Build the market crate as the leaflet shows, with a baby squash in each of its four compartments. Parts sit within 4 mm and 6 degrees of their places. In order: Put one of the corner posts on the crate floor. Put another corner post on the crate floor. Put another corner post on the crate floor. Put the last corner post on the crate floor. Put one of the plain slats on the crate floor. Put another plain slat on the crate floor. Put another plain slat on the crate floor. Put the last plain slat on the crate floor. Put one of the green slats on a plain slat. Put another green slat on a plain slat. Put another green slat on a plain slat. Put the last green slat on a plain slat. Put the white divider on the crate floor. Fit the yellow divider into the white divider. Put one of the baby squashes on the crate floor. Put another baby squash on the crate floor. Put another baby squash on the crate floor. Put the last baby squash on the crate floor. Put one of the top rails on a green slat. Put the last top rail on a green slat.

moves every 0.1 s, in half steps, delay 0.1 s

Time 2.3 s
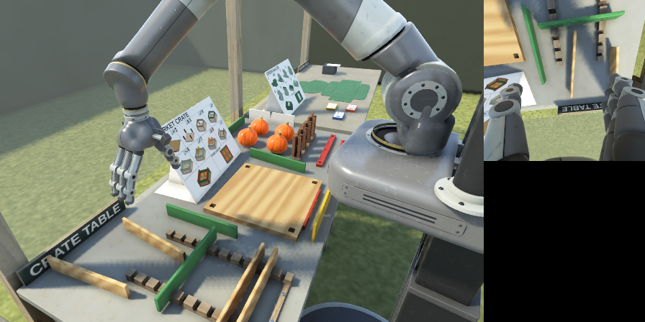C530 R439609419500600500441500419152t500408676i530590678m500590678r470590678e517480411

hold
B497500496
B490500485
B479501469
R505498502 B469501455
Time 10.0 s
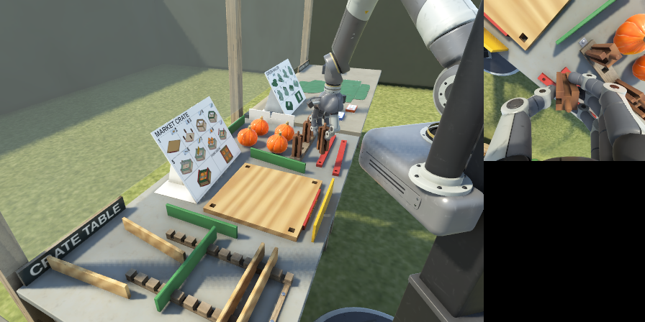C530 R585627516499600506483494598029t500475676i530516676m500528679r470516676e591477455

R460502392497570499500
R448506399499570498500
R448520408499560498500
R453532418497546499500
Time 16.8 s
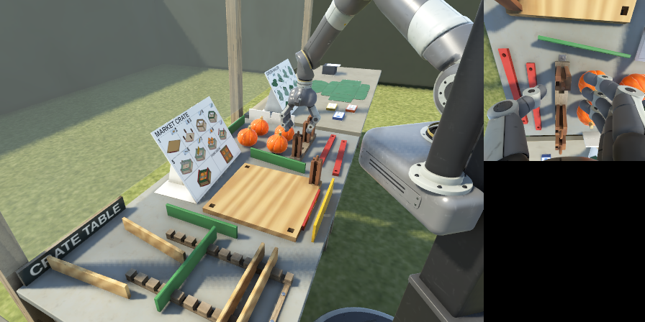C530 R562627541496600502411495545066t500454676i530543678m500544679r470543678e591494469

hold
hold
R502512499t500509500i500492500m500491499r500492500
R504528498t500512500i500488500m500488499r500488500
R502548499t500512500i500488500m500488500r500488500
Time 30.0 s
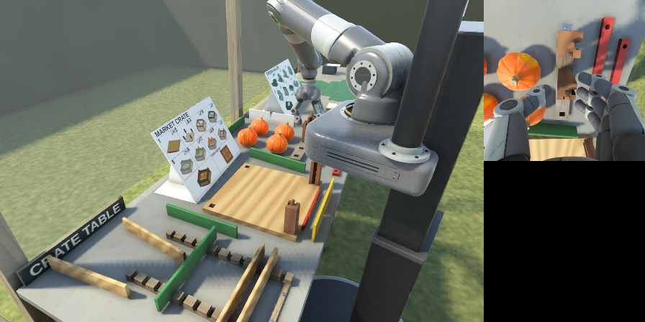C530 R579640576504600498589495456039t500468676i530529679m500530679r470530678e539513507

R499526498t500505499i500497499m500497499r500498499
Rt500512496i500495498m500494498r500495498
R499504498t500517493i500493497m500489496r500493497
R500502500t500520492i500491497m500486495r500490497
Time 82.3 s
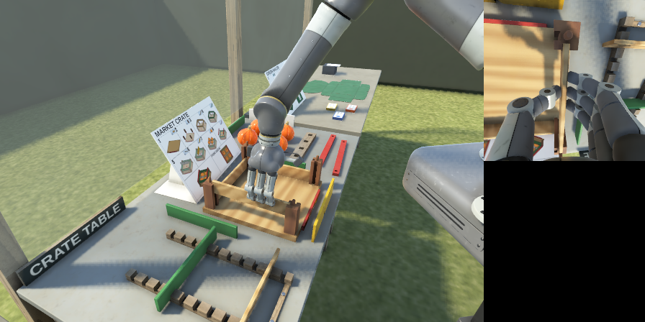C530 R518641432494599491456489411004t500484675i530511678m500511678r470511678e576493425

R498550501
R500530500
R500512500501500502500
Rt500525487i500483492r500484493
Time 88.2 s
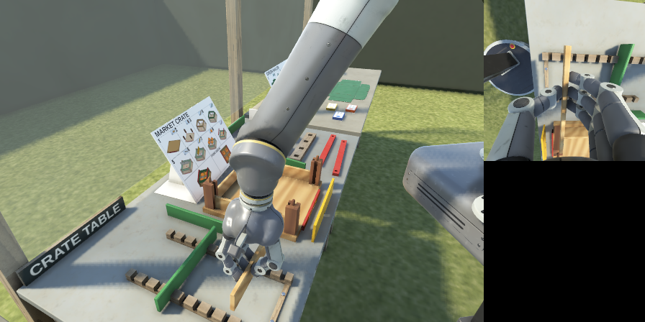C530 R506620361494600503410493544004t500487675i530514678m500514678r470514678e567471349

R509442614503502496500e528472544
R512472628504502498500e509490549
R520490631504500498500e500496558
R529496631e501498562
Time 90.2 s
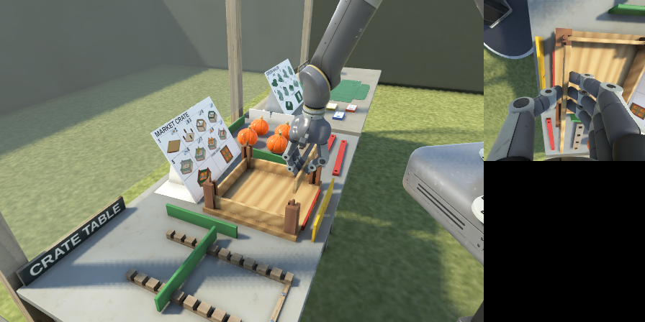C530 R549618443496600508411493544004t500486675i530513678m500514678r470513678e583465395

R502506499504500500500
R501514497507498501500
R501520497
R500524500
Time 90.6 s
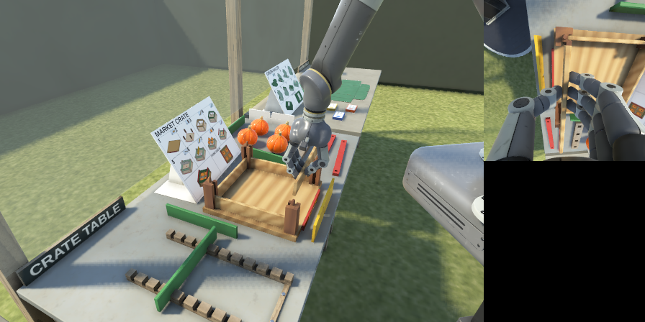C530 R549621442496599511410491543004t500486675i530513678m500514678r470513678e581466395

R501530502
R500534500
R496528493
R495520489
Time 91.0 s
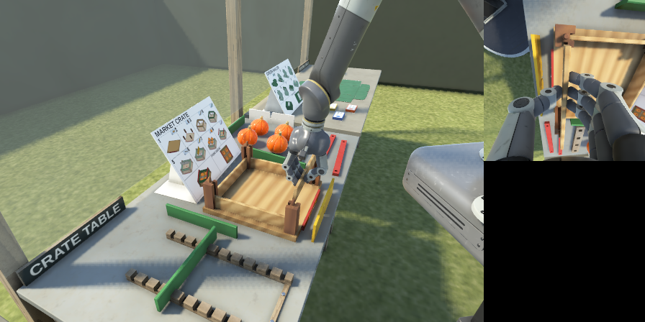C530 R549626442495599511410491544004t500487674i530513677m500513678r470514678e578470398

R497526490
R500536496t500524487i500485494m500485494r500483493
R500538496
R500528500
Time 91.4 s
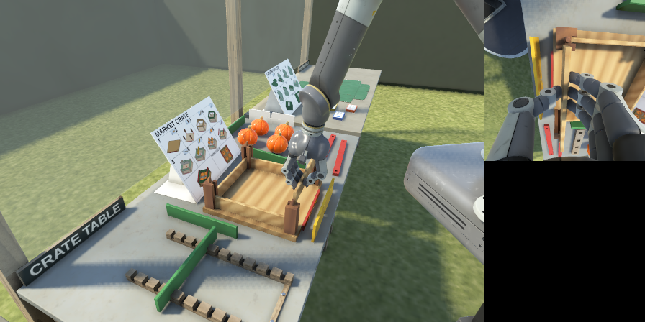C530 R549632441496599511410491543004t500486674i530513678m500513678r470513678e575473400

R502506499
hold
hold
hold
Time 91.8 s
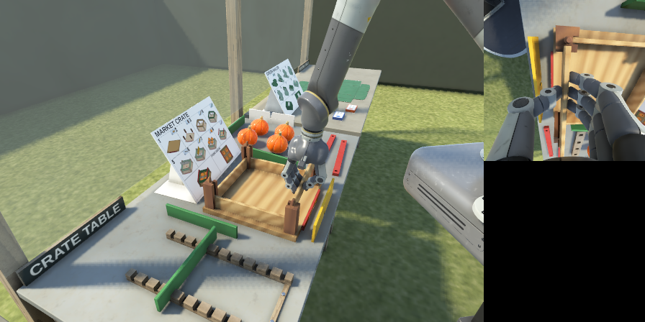C530 R549632441496599512410491543004t500486674i530513678m500513678r470513678e574474400

hold
R502486499
R500470500
R500454500e522472478
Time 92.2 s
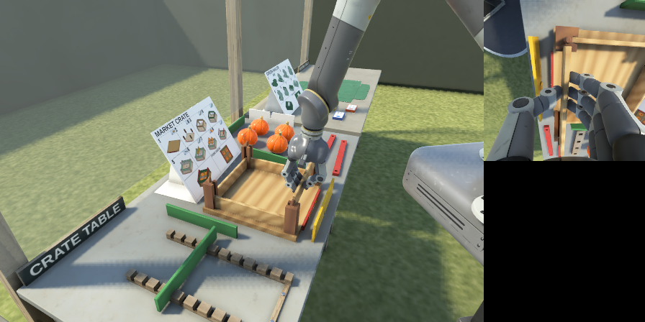C530 R549629441496599512410491543004t500486674i530513678m500513678r470513678e576471398

R500446500e525468470
R500450500e523472471
R501460502e517478476
R498478501e509488487
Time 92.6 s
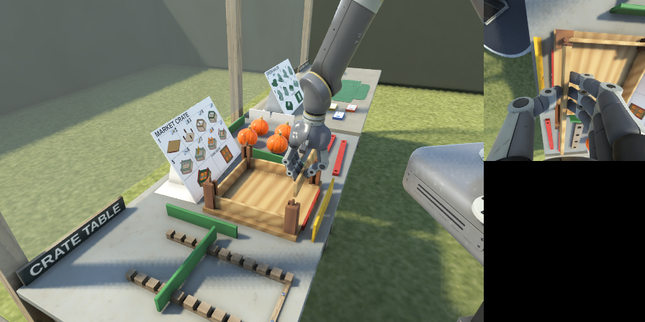C530 R549619441495599511410491543004t500486674i530513678m500513678r470513678e581465392

R500492500e502496495
Re499500498
hold
hold
R502520504501502502500
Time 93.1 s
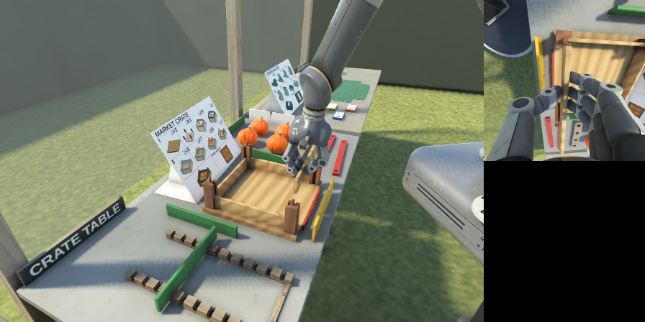C530 R549618441496599511410491543004t500486674i530513678m500513678r470513678e582465392

R505542506
R504546504501502502500
R500538500
R499526494
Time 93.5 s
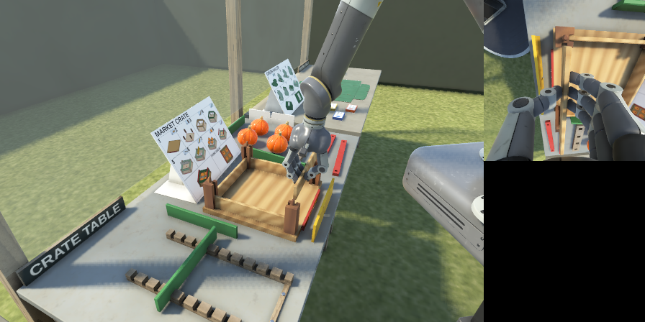C530 R549626442495599511411490545004t500486674i530513678m500513678r470513678e578470398

R497520490
R497520495
R499520498
R500518500
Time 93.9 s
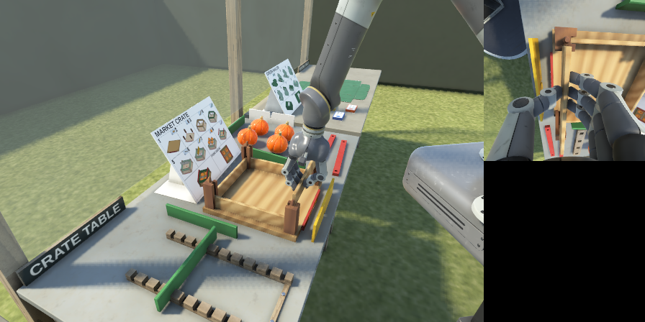C530 R549631441495599512411490545004t500486674i530513678m500513678r470513678e575473400

R500512500
hold
hold
hold
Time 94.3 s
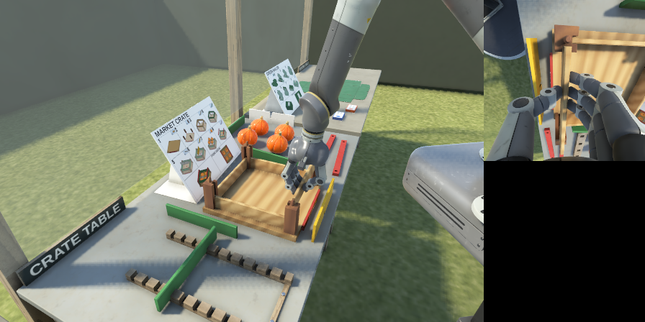C530 R549633441494599512411490545004t500486674i530513678m500513678r470513678e575474401

R501516502496500502500
R504536503493498504500
R505560506493498504500
R503574505495500503500
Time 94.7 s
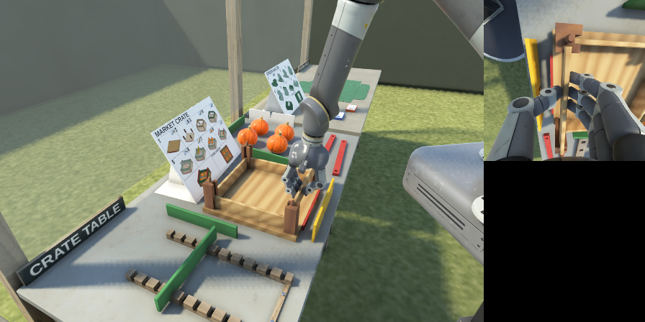C530 R549641442493599507411490544004t500486674i530513678m500513678r470513678e575479410

R501568502
R501550502
R503528501
R502512499
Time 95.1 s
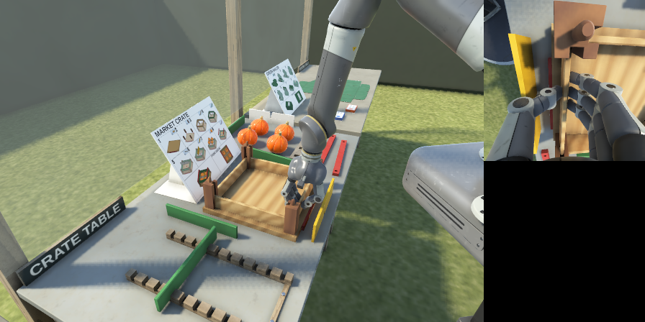C530 R550653442493600506411491545004t500486674i530513678m500513678r470513678e573489418

R500504500
hold
hold
R500502500t500518491i500488495m500489495r500488495
R500498500t500506498i500496499m500496499r500496499
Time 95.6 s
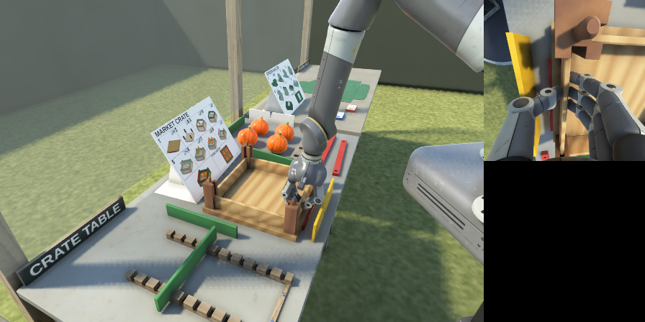C530 R549653442492599506411490545004t500486674i530513678m500513678r470513678e573489419

R500482500t500499500i500501500m500501500r500501500
R500460504t500498500i500502500m500502500r500502500
R502434526500494500500t500497500i500503500m500503500r500503500
R501424557500486500500t500497500i500504500m500504500r500504500
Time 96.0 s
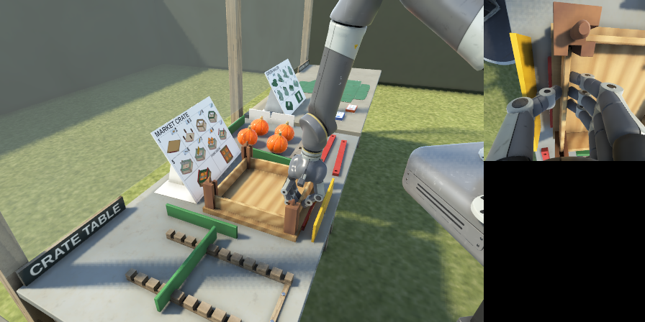C530 R549647443492599506411490544008t500483675i530515678m500515678r470515679e576483415

R501448598498462501500t500488500i500512500m500511500r500512500e549484527
R502478626497436499500i500510500r500510499e552520566
R503496637498424496500t500491501i500508500e557542584
R503500637499422498500e555556584
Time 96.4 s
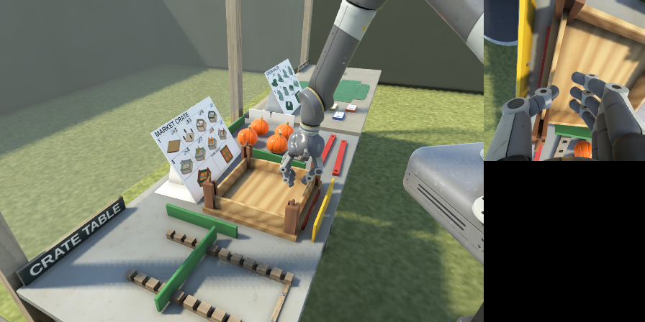C530 R549637466491600502401491510027t500474675i530525678m500524678r470525678e587485427

R504500634500422500500e550566578
R500498631500422500500e542572571
R501500624500426500500e530578561
R501500615500432500500
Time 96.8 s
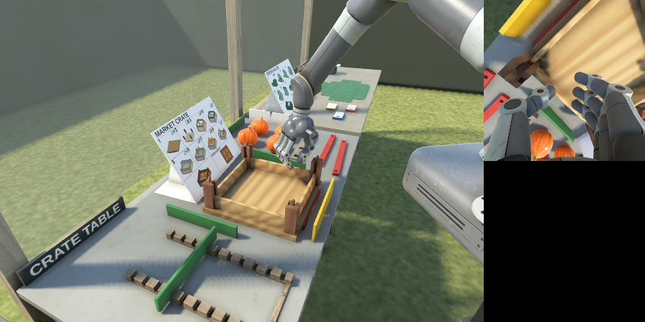C530 R549637495493600496413492452031t500471676i530526678m500526678r470526678e596501443

R498506601502444499500
R499514588503458501500
R499522579503468501500
R499530561503478501500
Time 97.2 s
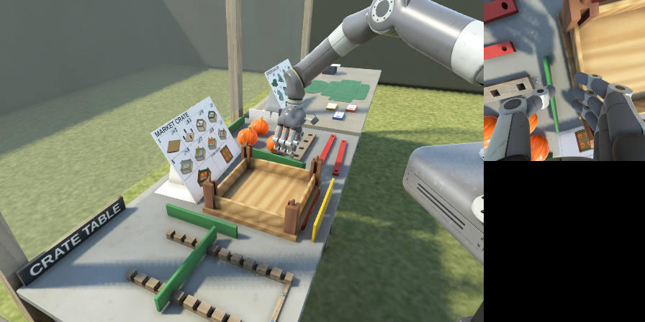C530 R549640516495600493438492422031t500471676i530526678m500526678r470526678e597521451

R498544532
R499538512
R499520503
hold
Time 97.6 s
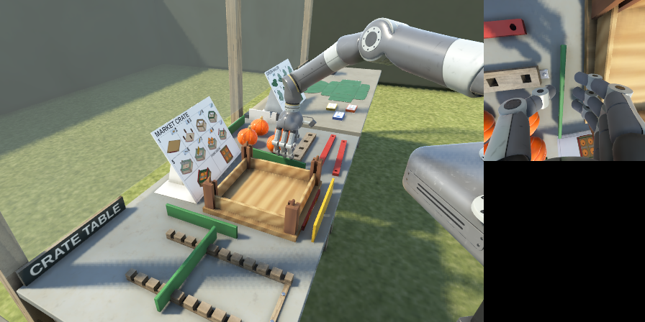C530 R549648523496600493444492418031t500471676i530526678m500526678r470526678e596532452

hold
hold
R500502500t500501500i500499500m500499500
R499512503t500505500i500495500m500495500r500496500
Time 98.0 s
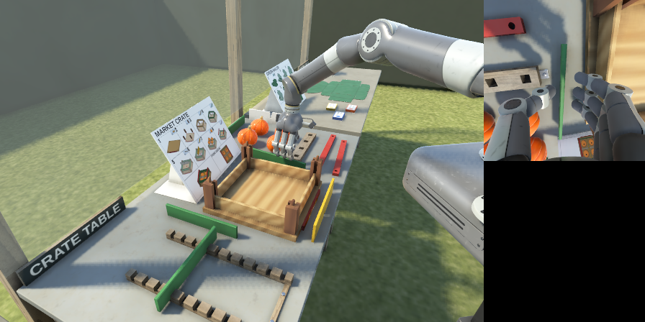C530 R549648523496600494444492418031t500471676i530526678m500526678r470526678e596531452

R498526505
R499536503t500505500i500495500m500495500r500496500
R500538500t500505500i500495500m500495500r500496500
R500526500t500505500i500495500m500495500r500496500
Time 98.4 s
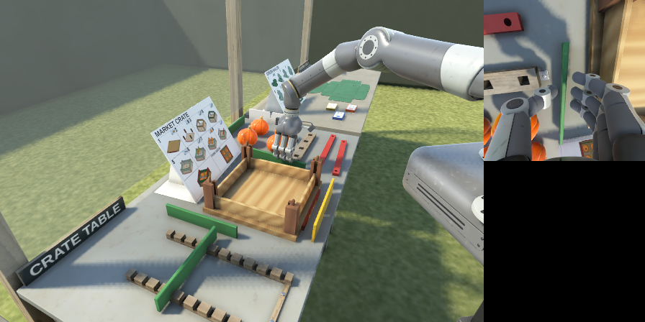C530 R549654523496600494444492418022t500476676i530521678m500521678r470523678e595538453

R500510500t500505500i500495500m500495500r500496500
Rt500505500i500495500m500495500r500496500
Rt500505500i500495500m500495500r500496500
R500500500t500505500i500495500m500495500r500496500
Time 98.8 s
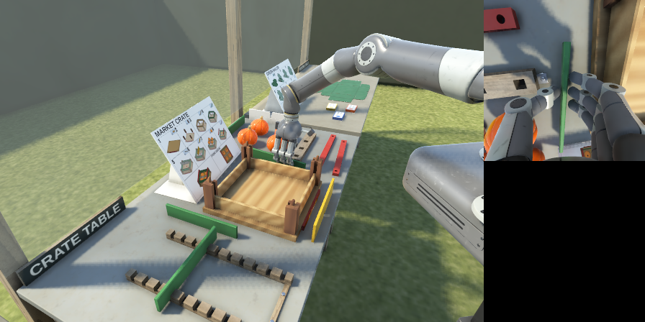C530 R549656523496600494444492418011t500482676i530516678m500515678r470518678e595539453

Rt500505500i500495500m500495500r500496500
Rt500499500i500499500m500500499r500495500
Rm500500499
Rt500499499i500500499r500499500
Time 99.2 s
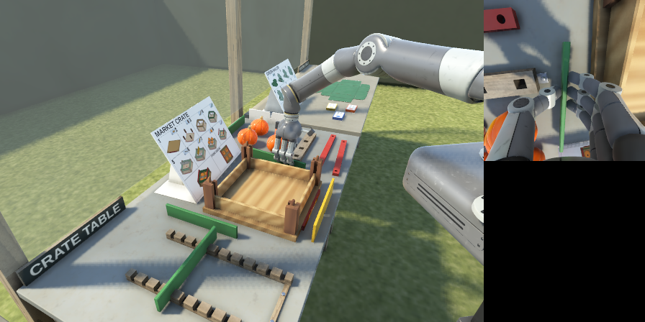C530 R549656523495600494444492418008t500483677i530513679m500514678r470514678e595539453

Rt500513495i500494497m500493498r500497498
R500498500t500523490i500488495m500488496r500492496
R500480500t500530485i500484494m500484494r500487494
R500456500r500486494
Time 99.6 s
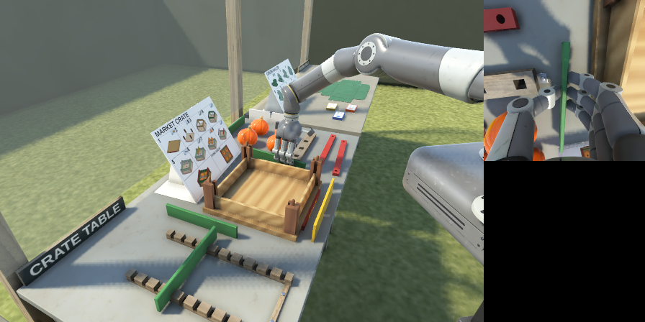C530 R549656523496600494444492418004t500485675i530512678m500513678r470513678e595538453

R502422499500498500500t500527486m500484493
R502394495500496500500
R501374488501492502500
R502370477502490504500
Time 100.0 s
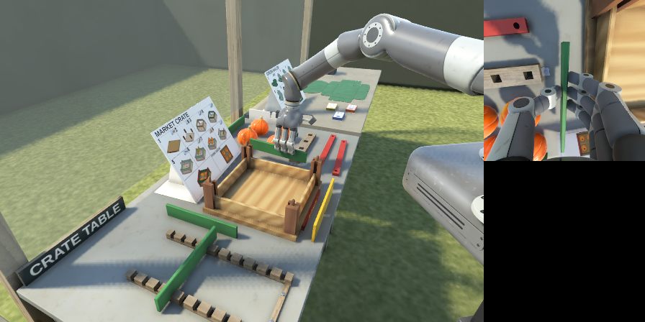C530 R549637523495600494446493416004t500485675i530512678m500512678r470513678e598519451

R503378456502490504500
R505398433502490504500
R507442410501490502500
R507486396499490503500
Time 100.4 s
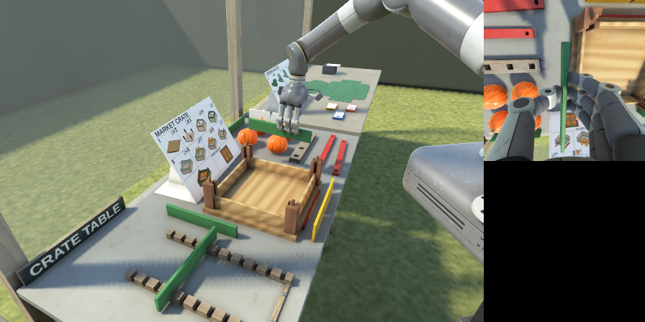C530 R550613511493600497452494412004t500485675i530512678m500512678r470513678e604493441

R504518422
R504530462
R500526487
R498514496
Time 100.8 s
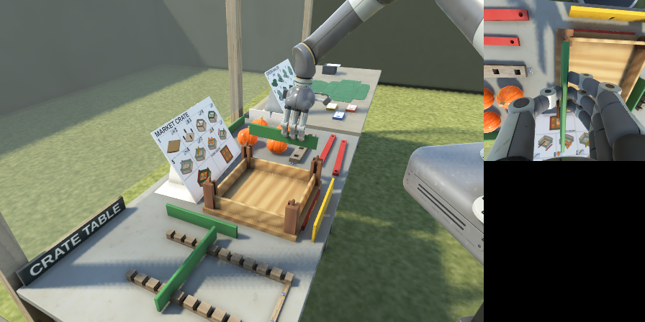C530 R551617497492600496456493411004t500485675i530512678m500512678r470513678e606488439

hold
hold
hold
R497514504499502503500
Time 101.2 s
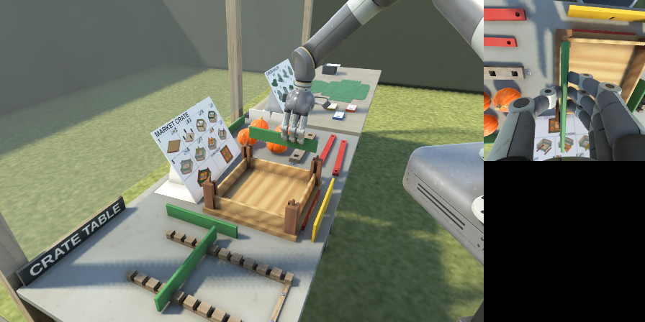C530 R551618497492600496456493411004t500485675i530512678m500512678r470513678e606489439

R494530505497502504500
R496538504
R498536501
R504526496
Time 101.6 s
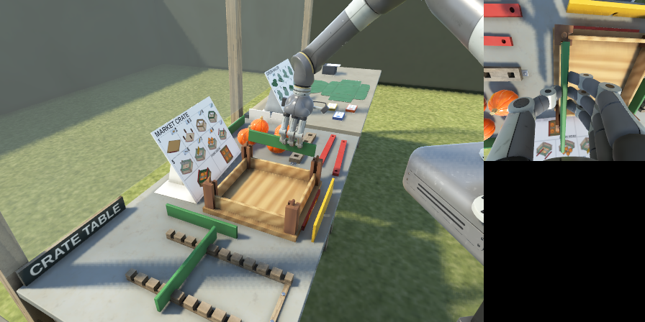C530 R550625498491599494455491411004t500485675i530512678m500512678r470513678e605494442

R509518496
R508518498
R502522499
R499518498
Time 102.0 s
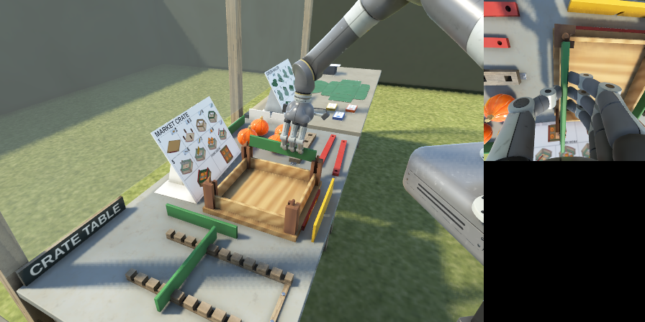C530 R551629497490599495455491411004t500485675i530512678m500512678r470513678e605496444

R500512500
Rt500526487m500483493
hold
hold
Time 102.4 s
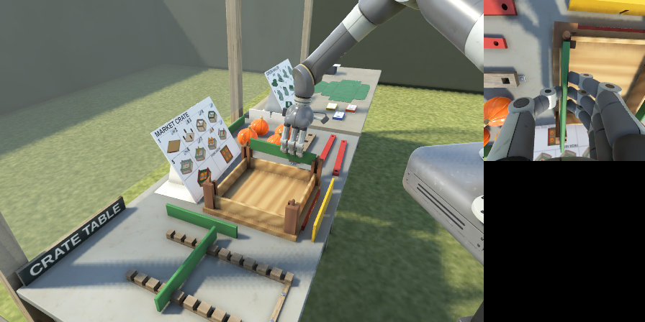C530 R551632497490599495455491411004t500485675i530512678m500512678r470513677e605497444

hold
R496512500498502496500
R494524501497502495500
R494534501496500493500
R496532502496500493500
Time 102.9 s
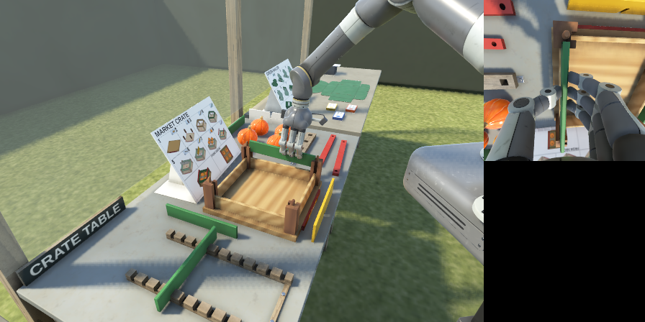C530 R550635497493600493454491412004t500485675i530512678m500512678r470513677e601502445

R498520501
R500508500
R500502500
hold
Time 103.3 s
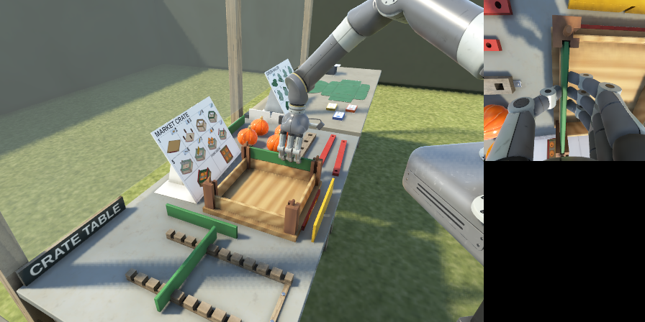C530 R550639497496600492454491412004t500485675i530512678m500512678r470513677e600505446

hold
R500500500t500513494i500492497m500491496r500493497
R500496500t500499500i500499500m500499500r500499500
R500482500t500499500i500501500m500501500r500502500
R497462499t500498500i500503500m500503500r500503500
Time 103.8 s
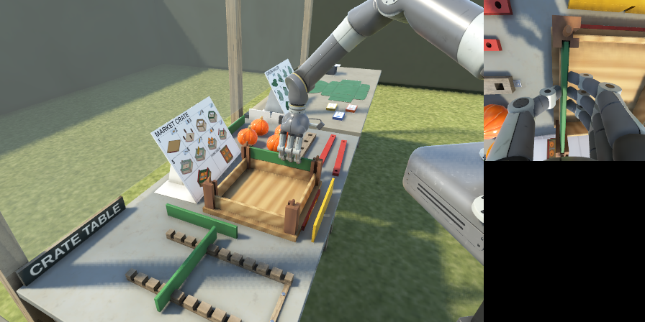C530 R550639497496600492454491412006t500483676i530512678m500513678r470514678e600504446

R484440486t500498500i500504500m500504500r500504500e493458477
R464428467t500493500i500510500m500509500r500508500
R434438443t500487499i500512500m500512500r500510500
R415458426t500490500
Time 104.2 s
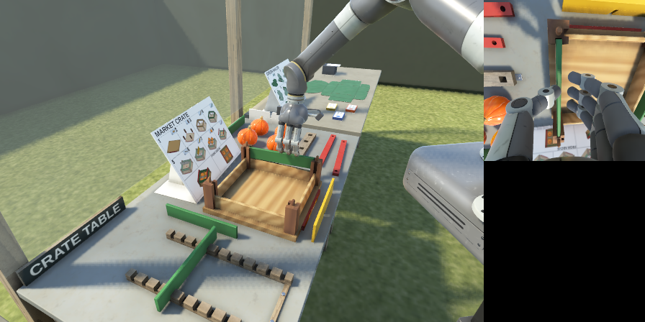C530 R544625493495600492454491412016t500479676i530518678m500519678r470519678e597493439

R407476419t500494500i500506500
R404486418m500502500r500503500
R403492416500498500500
R403496416
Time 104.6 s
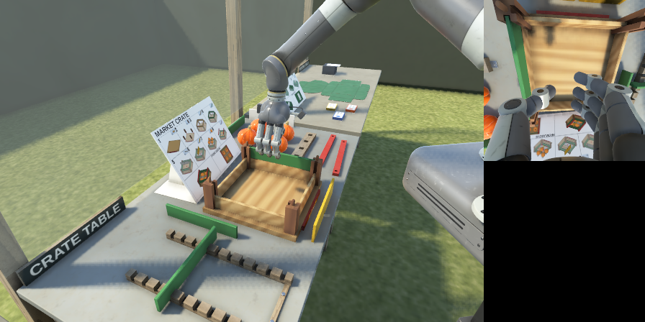C530 R523620474496600492454491412032t500472676i530526678m500526678r470526678e586490430

R404498418
R405502420500498500500
R407508421
R410514422
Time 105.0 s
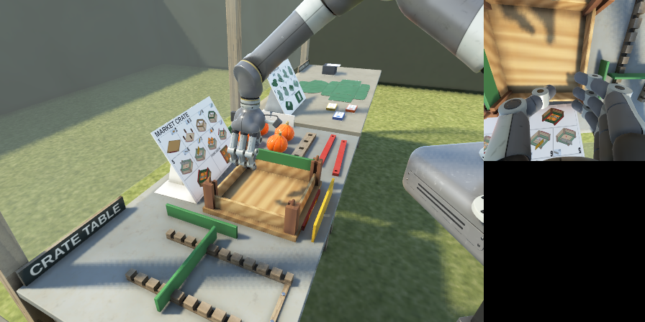C530 R502620456496600492455492411032t500471676i530526678m500526678r470527678e573493423

R412522425
R416530430500498500500
R426542436
R435556445
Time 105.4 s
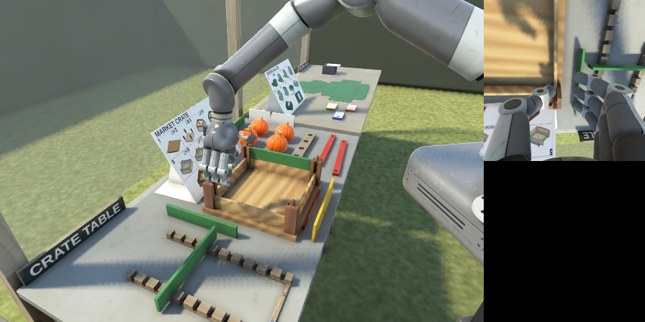C530 R483626439497600492456492411032t500471676i530526678m500526678r470527678e560503415

R451570459501500502500e455560477
R468578471e463560483
R484570486
R496554497
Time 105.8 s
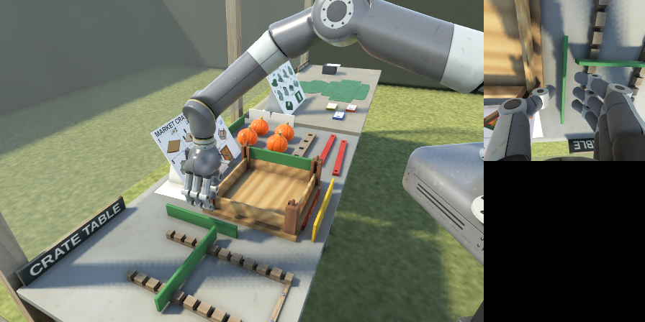C530 R473642430498600492456492411032t500471676i530526678m500526678r470527678e551517411

R501528502
R500512500
R500502500
hold
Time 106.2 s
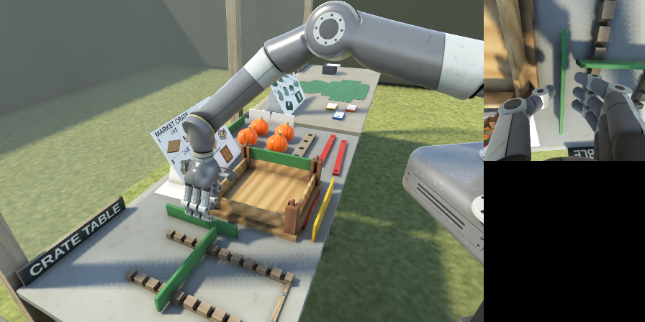C530 R473648430497600493456492411032t500471676i530526678m500526678r470527678e551520412

hold
hold
R503512501t500504500i500496500m500496500r500497500
R503528501502498499500t500505500i500495500m500495500r500496500
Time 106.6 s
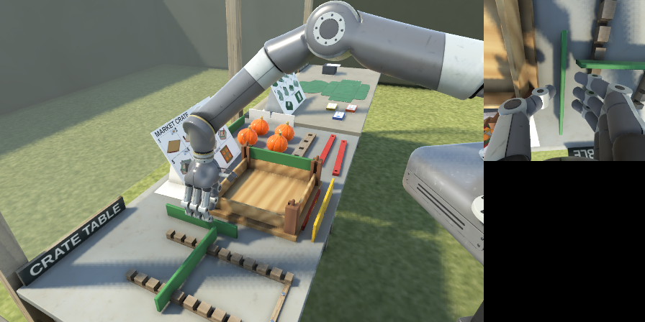C530 R473649430497600493456492411031t500472676i530526678m500526678r470526678e551520412

R503538501t500505500i500495500m500495500r500496500
R500538500t500505500i500495500m500495500r500496500
R500526500t500505500i500495500m500495500r500496500
Rt500505500i500495500m500495500r500496500
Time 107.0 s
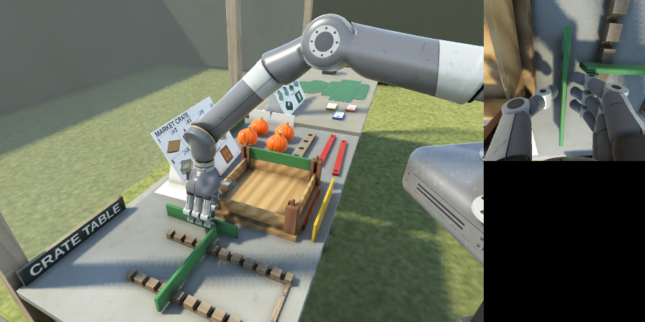C530 R473656430497600493456493410019t500478676i530520678m500520678r470522678e549526412

R502502499t500505500i500495500m500495500r500496500
R502500499t500505500i500495500m500495500r500496500
Rt500505500i500495500m500495500r500496500
Rt500505500i500495500m500495500r500496500
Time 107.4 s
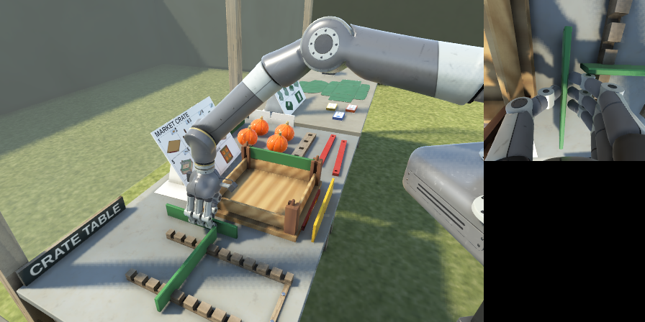C530 R473657430497600493456493410008t500483676i530514678m500514678r470517678e549526412

Rt500500499i500498500m500499500r500496500
Rt500499499i500500499r500496500
Rr500496500
Rt500507498i500496499m500496499r500499500
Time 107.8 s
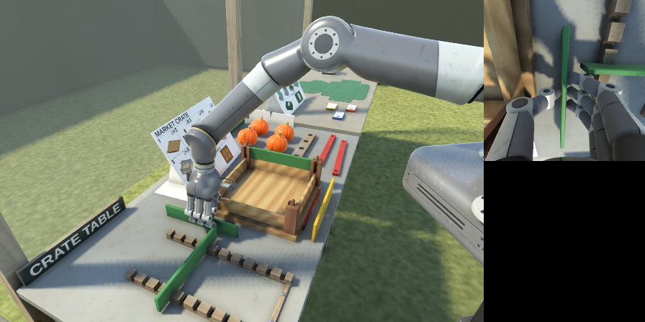C530 R473657430497600493456493410009t500482676i530513678m500514678r470513678e549526412

Rt500518493i500490497m500490496r500494497
Rt500527487i500485495m500486494r500489495
R500496500t500528486i500485493m500484493r500487494
R500480500
